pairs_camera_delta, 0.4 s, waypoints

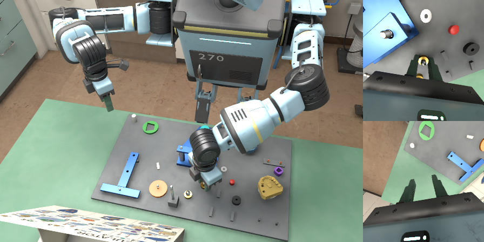R -243 -59 1050, 5 64 77, 52 64 -57, 43. L 73 198 1024, 5 64 77, 52 64 -57, 25. Base. Camera 1843, -5 -64 -77

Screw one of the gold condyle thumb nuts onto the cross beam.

L: position x=+0 y=-2 z=-3 rotation rx=+0.0 ry=+0.0 rz=+0.0 grip=-24 | base forward=+0 left=+0 turn_left=+0.0
